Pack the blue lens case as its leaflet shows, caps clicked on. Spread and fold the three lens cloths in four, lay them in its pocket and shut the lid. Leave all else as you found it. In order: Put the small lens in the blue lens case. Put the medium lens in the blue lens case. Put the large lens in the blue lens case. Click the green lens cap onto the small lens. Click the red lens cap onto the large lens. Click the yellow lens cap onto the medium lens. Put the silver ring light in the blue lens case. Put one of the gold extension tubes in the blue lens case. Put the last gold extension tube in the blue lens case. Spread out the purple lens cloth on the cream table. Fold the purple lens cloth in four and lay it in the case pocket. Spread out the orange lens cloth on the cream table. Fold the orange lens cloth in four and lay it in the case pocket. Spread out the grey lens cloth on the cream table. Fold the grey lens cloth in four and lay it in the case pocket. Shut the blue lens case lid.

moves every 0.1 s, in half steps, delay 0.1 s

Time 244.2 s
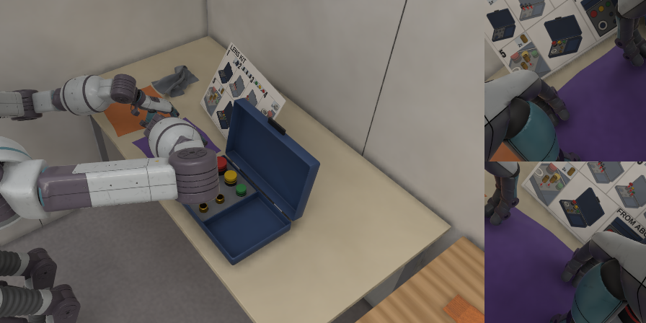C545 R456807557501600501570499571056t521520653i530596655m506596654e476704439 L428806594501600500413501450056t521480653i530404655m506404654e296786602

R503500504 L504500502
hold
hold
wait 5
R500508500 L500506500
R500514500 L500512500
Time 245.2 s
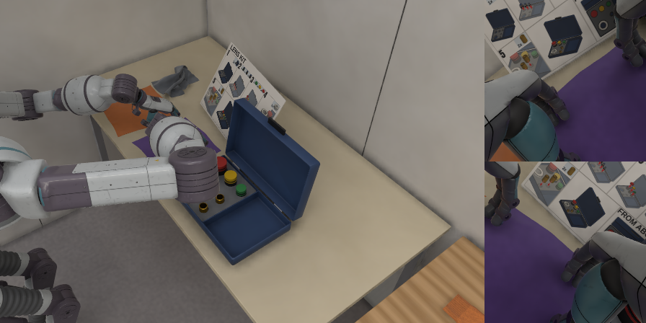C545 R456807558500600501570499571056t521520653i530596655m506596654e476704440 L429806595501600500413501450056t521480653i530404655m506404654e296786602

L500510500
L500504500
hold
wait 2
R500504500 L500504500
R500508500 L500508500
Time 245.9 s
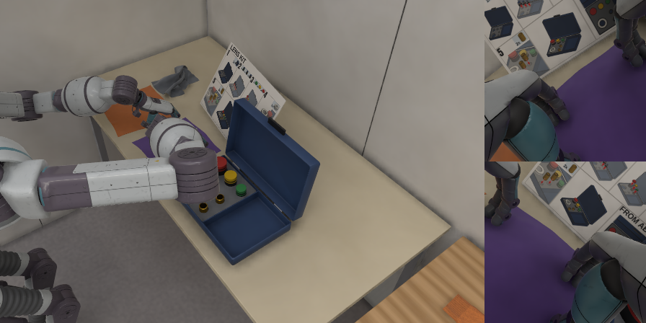C545 R456809558500600501570499571056t521520653i530596655m506596654e476705440 L429807594501600500413501450056t521480653i530404655m506404654e296786601

R500510500 L500508500
R501510498 L500508500
L500510500
hold
hold
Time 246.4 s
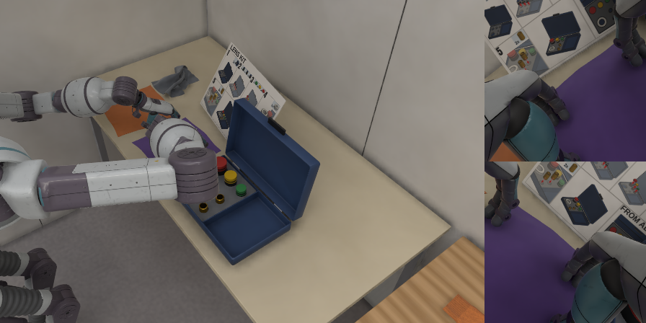C545 R456809558500600501570499571056t521520653i530596655m506596654e476705440 L429808594501600500413501450056t521480653i530404655m506404654e296787601

R502510501498500499500t500505500i500496500m500497500 Lt500495500i500504500m500503500
Rt500507500i500494500m500495500 Lt500493500i500505500m500505500
L502508501499500502500i500505500
R501510498i500494500m500496500 Li500505500m500505500
Rt501504500i500494500m500496500 L502510501t500496500i500505500m500505500
Ri500494499m500496500 Lt500496500i500505500m500505500
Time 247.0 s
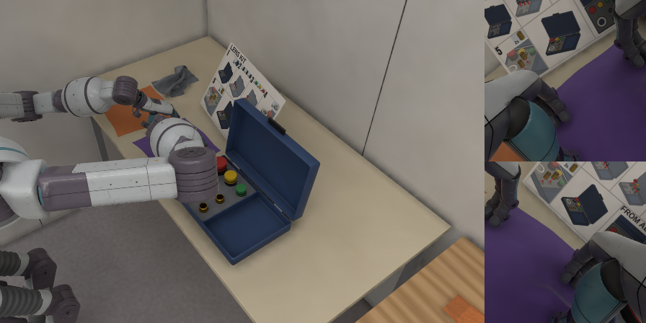C545 R456809558500600500570500571046t521525653i530592655m506591654e476705441 L429808594501600500413500450046t521475653i530409655m506409654e296787601

Rt500504500i500493499m500496500 Li500505500m500505500
Rt500504500i500494500m500496500 Lt500495500i500505500m500505500
Rt500504500m500496500 Lt501495500i500505500m500505500
Rt500504500i500496500m500496500 Lt500494500i500505500m500505500
Rt500505500i500495500m500496500 Lt500494500i500505500m500505500
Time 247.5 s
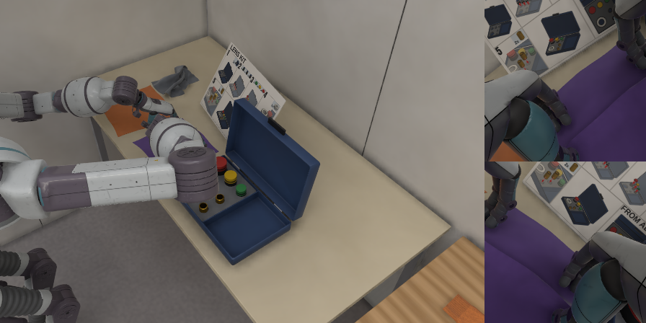C545 R456809558500600500570500571035t521529653i530583655m506585654e476705441 L429808594500600500413500450036t521472654i530416655m506417654e296787601

Ri500495500m500496500 Lt500493499i500505500m500505500
Rt500505500i500495500m500496500 Lt500492499i500505500m500505500
Rt500505500i500495500m500496500 Li500505500m500505500
Rt501505500i500495500m500496500 Lt500495500i500505500m500505500
Rt501506500i500495500m500496500 Lt500496500i500505500m500505500
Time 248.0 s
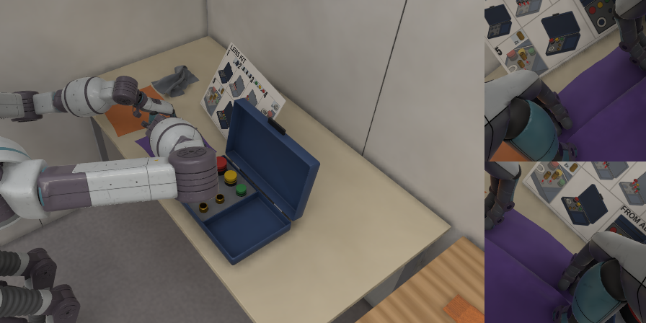C545 R456809558500600500570500571024t521533653i530577655m506578654e476705441 L429808594501600500413500450020t521464653i530423655m506425654e296787601

Rt501506500i500494500m500496500 L499510502t500496500i500505500m500505500
Rt500506500i500494500m500496500 Lt500495500i500505500m500505500
Rt500506500i500494500m500496501 Lt500495500i500505500m500505500
Rt500506499i500494499m500496500 Lt500494500i500506500m500505500
Rt500507500i500493500m500495500 Lt500493500i500506500m500505500
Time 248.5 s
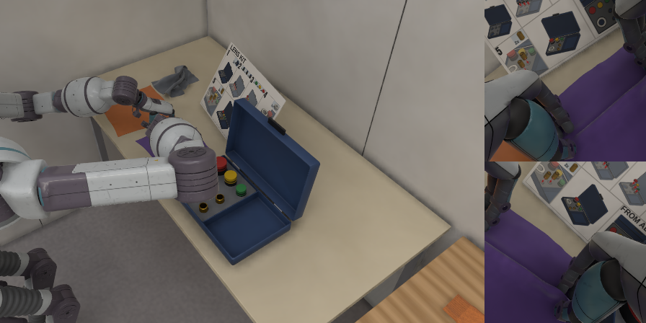C545 R456809558500600500570500571010t521540654i530569655m506572655e476705441 L429808594501600500413500450008t521460654i530430655m506433655e296787601

Ri500494500m500494500 Lt500492500i500506500m500505500
Rt500505500m500495500 Lt500491499i500506499
Rt500507499i500497499m500495499 Lt500490499
Rt501505499i500497499 Lt500489498
Rt502513496i499492497m500497498 Lt500489498
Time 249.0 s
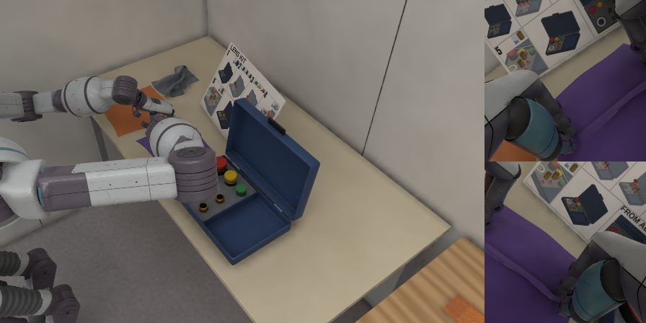C545 R456809558500600500570500571000t521544654i530562655m506565655e476705441 L429808594500600499413500450000t521456655i530438655m506438655e296786601

Rt503522492i499486494m500495497 Lt501488496i500505498m500503498
Rt503528490i498482493m501494497 Lt502482494i499511496m500506497
Lt503475490i499516493m501508496
Ri496485493 Lt504475490i499517493
Ri492488495
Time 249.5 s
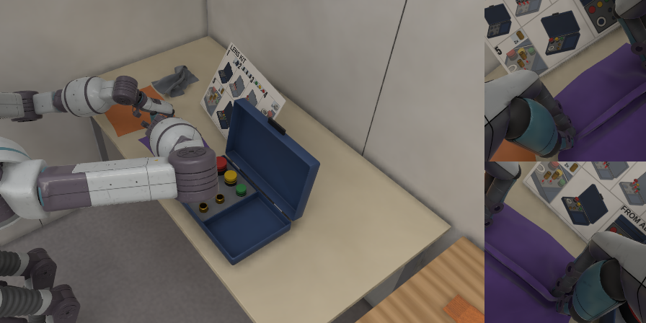C545 R456809558500600500570500571000t520546654i537558654m507561653e476705441 L429808594500600499413500450000t520449654i531439655m506442653e296786601

Rm500495498
Li492511495
Ri497484493
Lt503479491i494513494
Li499517493
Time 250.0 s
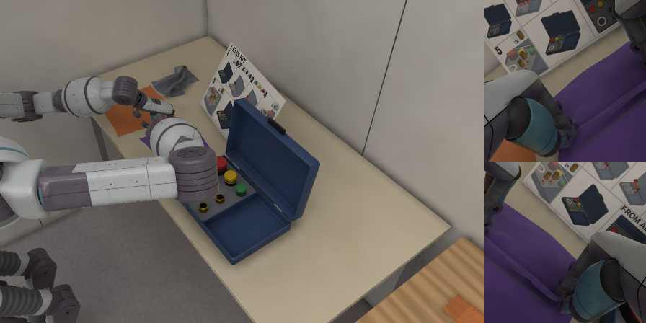C545 R456809558500600500570500571000t519547653i532561655m506562653e476705441 L429808594500600500413500450000t519446652i530438655m506441654e296787601

Ri493486494
hold
hold
Ri499483493
hold
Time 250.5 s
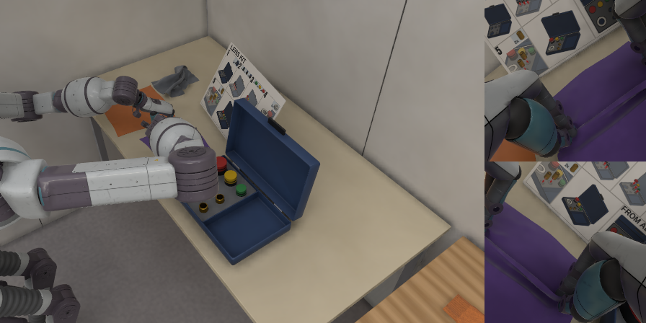C545 R456809558500600500570500571000t517548653i528562654m506563654e476705441 L429808594500600500413500450000t520446652i532439654m506441654e296787601

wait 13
R504508497
hold
hold
L500506500
R501500498 L500500500
R501490498 L502490501
R503476499 L501476503
R500464500 L500464500
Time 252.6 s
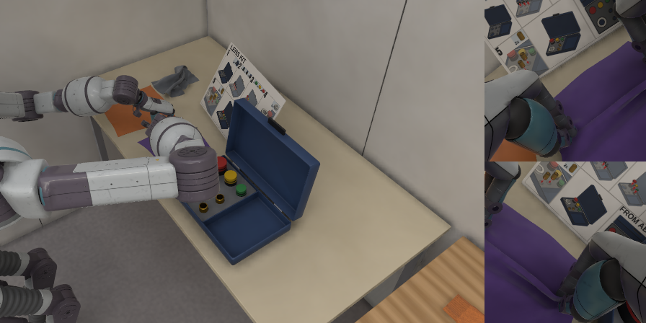C545 R456808558500600500570500571000t517548653i528562654m506563654e476704441 L429808594500600500413500450000t520446652i532439654m506441654e296786601

R498458499 L500456500
R500454500499500502500 L500454500
R502454501 L502454501
R503454504 L504454502t502503501i498496500m499495500
R504454505e499476490 L504452505
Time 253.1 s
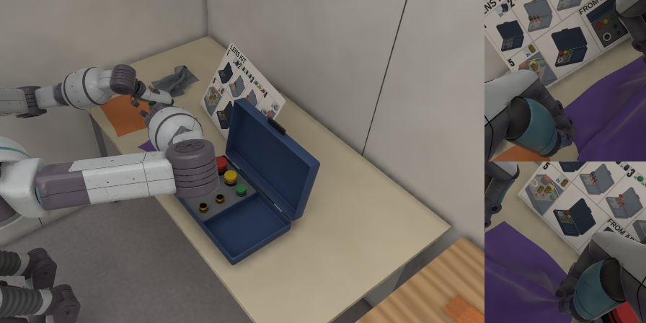C545 R457796558500600500570500571000t517548653i528562654m506563654e475697438 L429795595500600500413500450000t520446652i532439654m506441654e300783604

R506454506e498478495 L506454506i498497500m500495501
R509454505e497478494 L508454507t502499500i499500499m500498501e522478514
R512456507 L509458509t504494499i500501499m500501500
R515456510 L513454514t504495499i500500499
R516462513 L516462513t504499500i500497500m501500500
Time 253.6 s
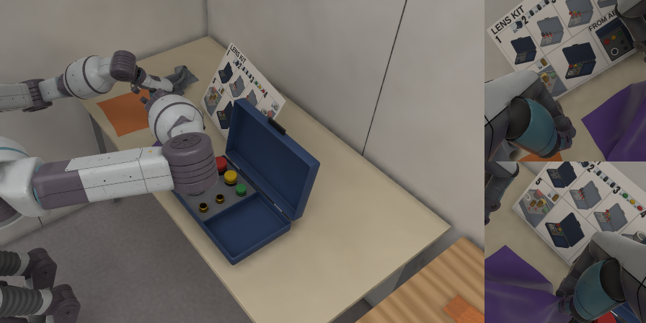C545 R459783560500600500570500571000t517548653i528562654m506563654e475690436 L431783597500600500413500450000t518448653i530439654m506436654e305778607

R520464518 L521462516t504500500i500496500m500499500
R523466520 L524466518
R522472519 L522472519t504496499i500499499m500501499
R518478517 L518478517t504493498i500501499m500503499
R514484512 L513484514t504492498i500501499
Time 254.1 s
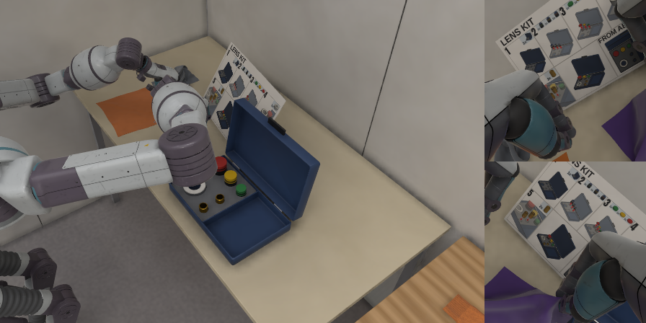C545 R464775564499600500570501571000t517548653i528562654m506563654e474685437 L436774601500600500413500450000t517449653i530440654m506435654e313773608

R509488509 L510490508i500501499
L505494503t505494499i500499499m500501499
R502498501 L502498501t504497500i500498500
Lt504498500i500497500m501500500
Lt504499500i500496500
hold
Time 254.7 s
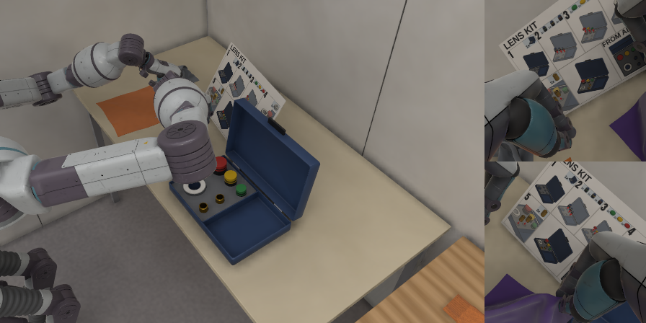C545 R466772566499600500570500571000t517548653i528562654m506563654e473684438 L438772603500600500413500450000t517449653i530440654m505436654e315771609

Lm500501500
Li500497500
Li500497500
Lt504499500i500497500
Li500497500
Li500497500
Li500496500
hold
hold
Li500497500
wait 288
L501502498500498500500
L500504496500496500500t504504501i500490502m500495500
L500508491500494500500t504520502i500478503m499479502
L500508488500492500500t504531501i501464501m500466500
L499510486502490501500t501531499i500469499m500474499
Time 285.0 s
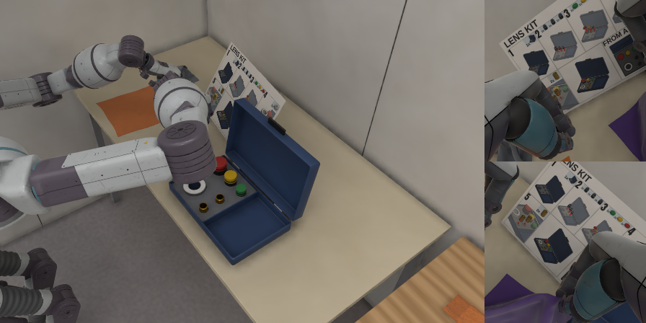C545 R466772566500600500570500571000t517548653i528562654m506563654e473684438 L438772602500600500414500449000t519452654i530437655m506433655e315772608

L499512486502490501500t500521498m500483498
L500512484500490500500i500489498m500491499
L501512482500490500500
L500514484500488500500
L500514484500488500500i500499500
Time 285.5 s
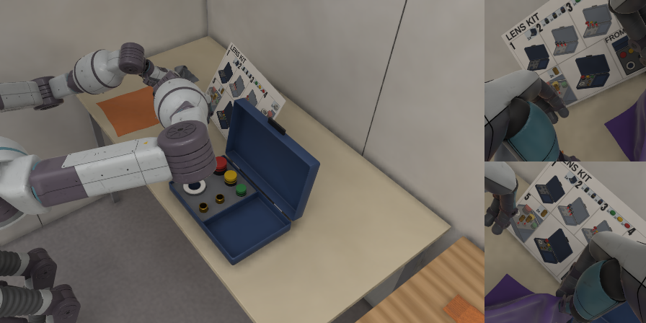C545 R466772566500600500570500571000t517548653i528562654m506563654e473684438 L438775598500600500420500440069t521487653i530398654m506397654e317775606

L500512484500490500500
L500512484502490501500
L500514484500490500500
L501514482500490500500
L499516481500490500500
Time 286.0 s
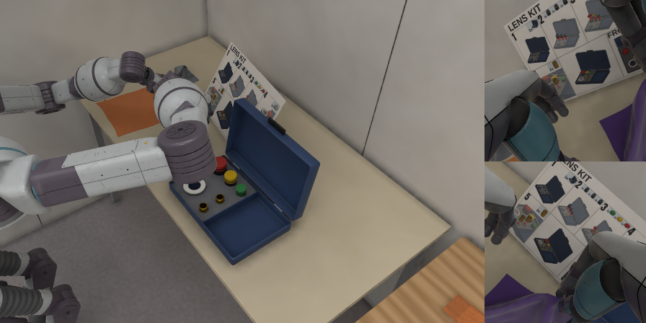C545 R466772566500600500570500571000t517548653i528562654m506563654e473684438 L438779594500600500426500433071t521488653i530397654m506397654e319778603

L499516481502490501500e507506492
L499518481502490501500e508506493
L502516480500490500500
L501520478499490502500
L502518480500490500500
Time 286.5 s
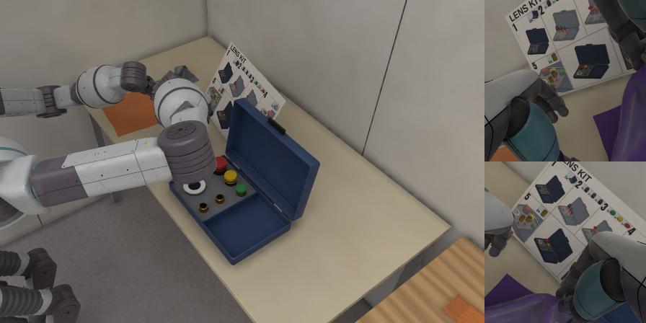C545 R466772566500600500570500571000t517548653i528562654m506563654e473684438 L438783589500600500433501426071t521488653i530397654m506397654e321781600

L500520479500490500500
L500520479500490500500
L501520478500490500500
L501520478500490500500
L501520478500490500500
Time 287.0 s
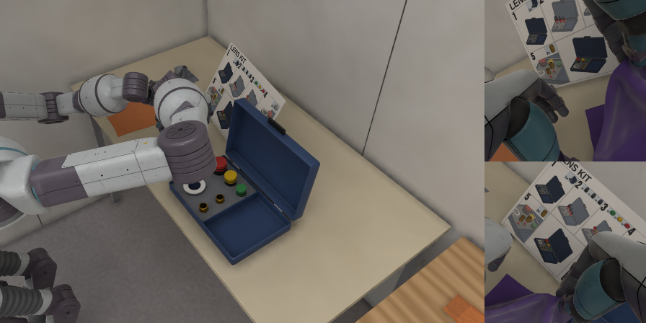C545 R466772566500600500570500571000t517548653i528562654m506563654e473684438 L438788583500600500440500420071t521488653i530397654m506397654e324785596

L501518478502490501500
L500518479502490501500
L500516484500492500500
L500512488500494500500
L499506493
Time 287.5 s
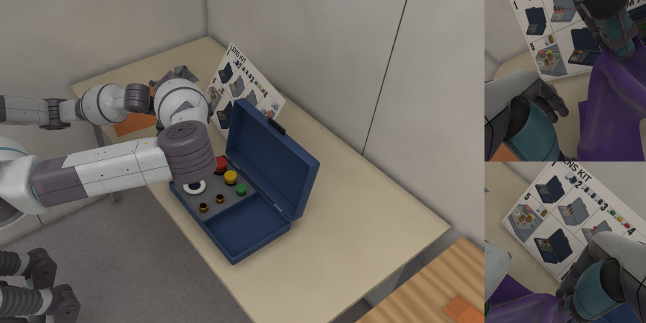C545 R466772566500600500570500571000t517548653i528562654m506563654e473684438 L438794577500600500449500414071t521488653i530397654m506397654e326789592

L500502496500498500500
hold
hold
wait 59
L500502500
L502506501
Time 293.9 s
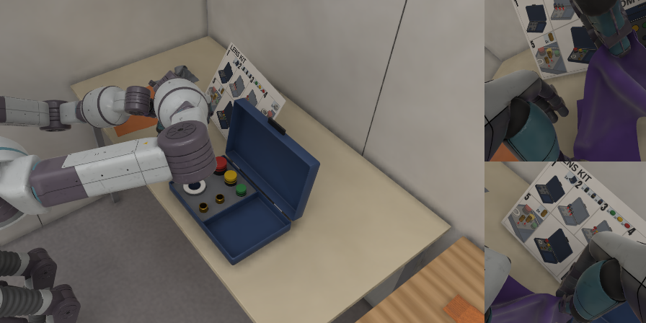C545 R466772566500600500570500571000t517548653i528562654m506563654e473684438 L438794576500600500450500413071t521488653i530397654m506397654e326789591

L503510499
L503510499
L501512498e497498501
L501512498
L503512499
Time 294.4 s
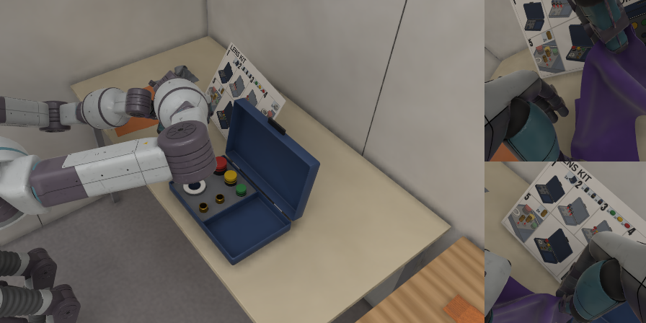C545 R466772566500600500570500571000t517548653i528562654m506563654e473684438 L438797576500600500450500413071t521488653i530397654m506397654e326790591

L503512499
L503512499
L501512498
L501512498
R500500500 L503510499
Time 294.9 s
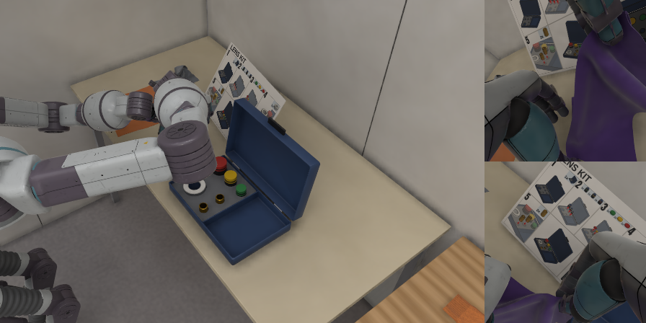C545 R466772566500600500570500571000t517548653i528562654m506563654e473684438 L439800576500600500450500413071t521488653i530397654m506397654e325790590

L504510497
L504512497
L501512498
L501510498
L503510499
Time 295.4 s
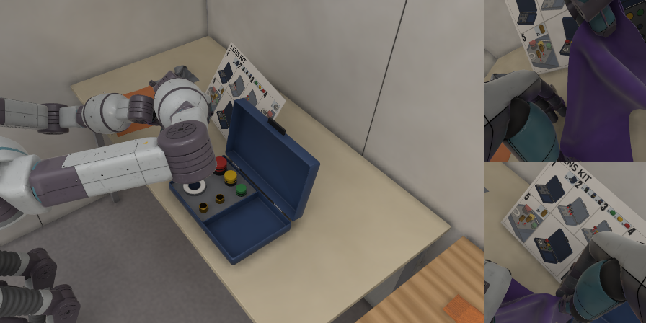C545 R466772566500600500570500571000t517548653i528562654m506563654e473684438 L440803575500600500450500413071t521488653i530397654m506397654e325792589

L503512499
L503512499
L503510499
L500506500
L500504500
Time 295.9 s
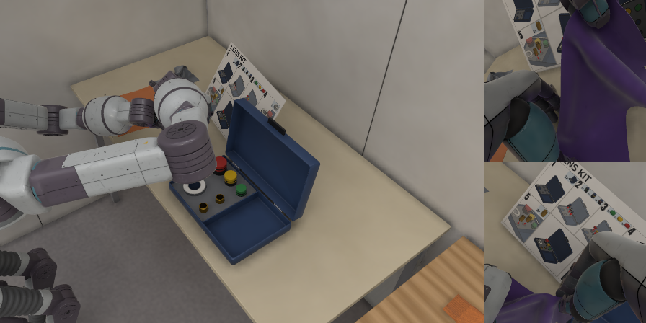C545 R466772566500600500570500571000t517548653i528562654m506563654e473684438 L440806575500600500450500413071t521488653i530397654m506397654e325793588

hold
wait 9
Lt500497500i500503500m500502500
Lt500494500i500505500m500505500
Li500505500
Lt500495500i500505500m500505500
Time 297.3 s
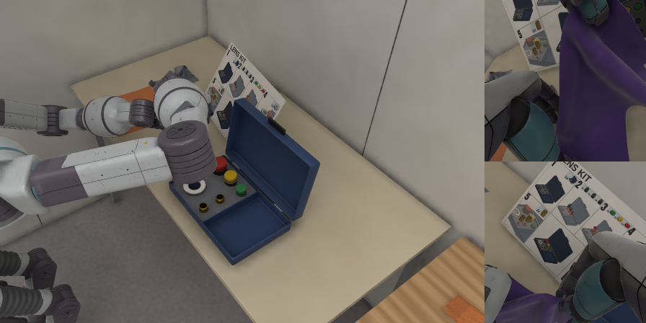C545 R466772566500600500570500571000t517548653i528562654m506563654e473684438 L440806575500600500450500413068t521486653i530398654m506398654e324793588

Lt500496500i500505500m500505500
Lt500496500i500505500m500505500
Lt500496500i500505500m500505500
Lt500496500i500505500m500505500
Li500505500m500505500
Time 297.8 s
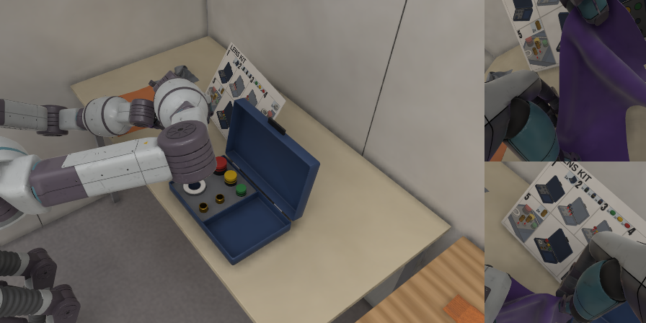C545 R466772566500600500570500571000t517548653i528562654m506563654e473684438 L440806575500600500450500413051t521479653i530407654m506407654e324793588

Lt500496500i500504500m500505500
Lt500496500i500504500m500505500
Lt500496500i500504500m500505500
Lt500496500i500504500m500505500
Lt500496500i500504500m500505500
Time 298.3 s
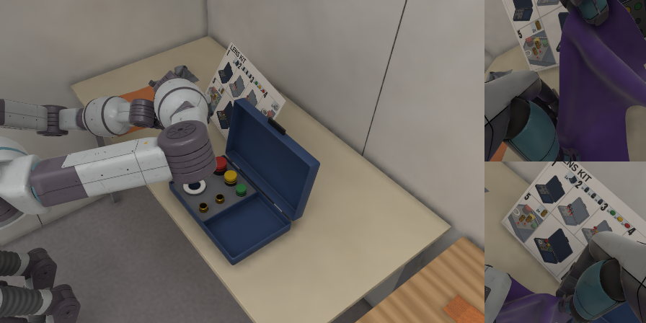C545 R466772566500600500570500571000t517548653i528562654m506563654e473684438 L440806575500600500450500413038t522473653i530414654m506415654e324793588

Lt500496500i500504500m500505500
Lt500496500i500504500m500505500
Lt500496500i500505500m500505500
Lt500496500i500505500m500505500
Lt500495500i500505500m500505500
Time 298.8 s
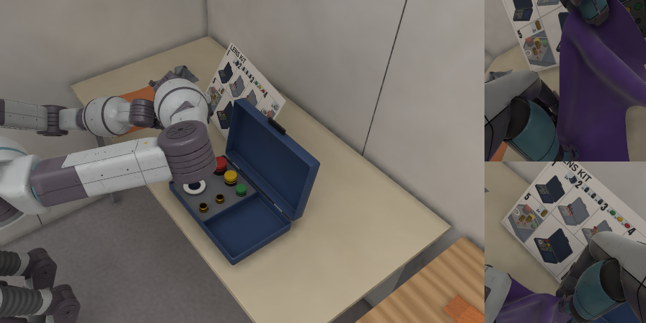C545 R466772566500600500570500571000t517548653i528562654m506563654e473684438 L440806575500600500450500413027t522468653i530420654m506422654e324793588

Lt500495500i500505500m500505500
Lt499495500i500505500m500505500
Lt499495500i500505500m500505500
Lt500495500i500505500m500505500
Lt500495500i500505500m500505500
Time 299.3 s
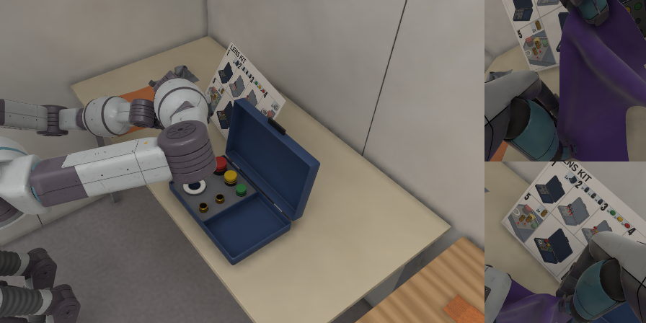C545 R466772566500600500570500571000t517548653i528562654m506563654e473684438 L440806575500600500450500413011t521460653i530428655m506430655e324793588

Lt500495500i500505500m500505500
Lt500495500i500506500m500505500
Lt500495500i500506500m500505500
Lt500494500i500506499
Lt500493499
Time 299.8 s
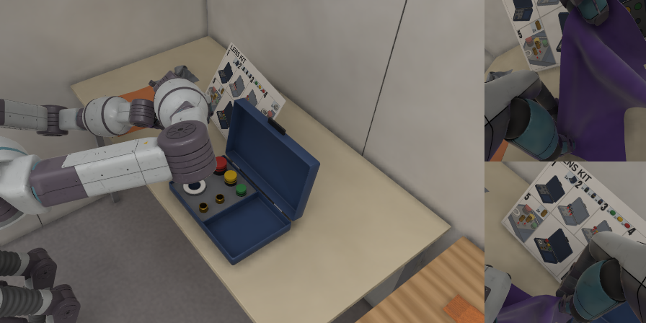C545 R466772566500600500570500571000t517548653i528562654m506563654e473684438 L440806575500600500450500413000t521455654i530435656m506437655e324793588

Lt501490497i500508497m500504498
Lt502481493i499513495m501506496
Lt502473490i498519492m501509495
Lt502473489i498519492
Lt503473490
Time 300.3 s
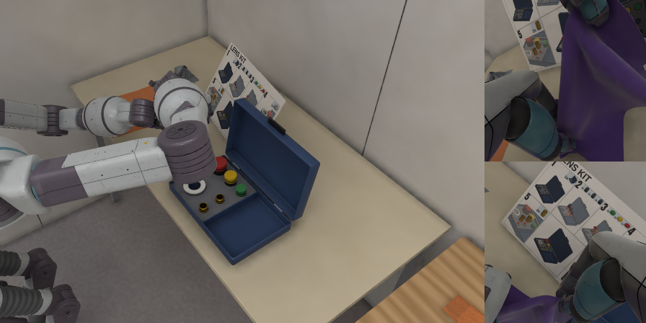C545 R466772566500600500570500571000t517548653i528562654m506563654e473684438 L440806575500600500450500413000t521453654i529436655m506439654e324793588

hold
hold
hold
hold
hold
hold
